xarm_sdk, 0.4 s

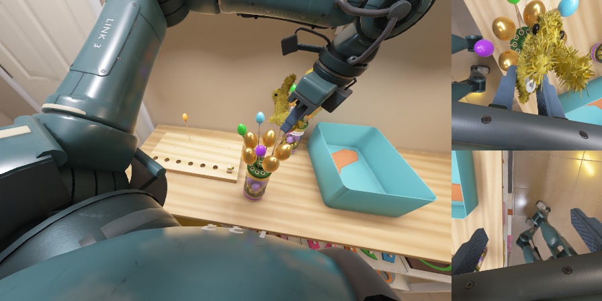R 409 -377 484, -1 0 -100, -70 -72 1, 110. L 413 102 393, 5 27 -96, 99 -17 0, 26. Base. Head 37 46. Camera 94 49 600, 56 42 -72, 60 -80 0
right.set_servo_cartesian([409.3, -377.4, 484.4, 179.6, 0.2, -44.2])
right.set_gripper_position(850)
left.set_servo_cartesian([412.9, 101.6, 393.3, 179.8, -15.9, 80.4])
left.set_gripper_position(197)
base.move(0.0, 0.0, 0.0)
head.move(37.0, 45.9)

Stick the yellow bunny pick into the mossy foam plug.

right.set_servo_cartesian([409.3, -377.2, 484.2, 179.6, 0.2, -44.2])
left.set_servo_cartesian([418.3, 132.4, 385.8, 179.7, -15.8, 80.4])
left.set_gripper_position(182)
base.move(-0.1, -0.1, 0.0)
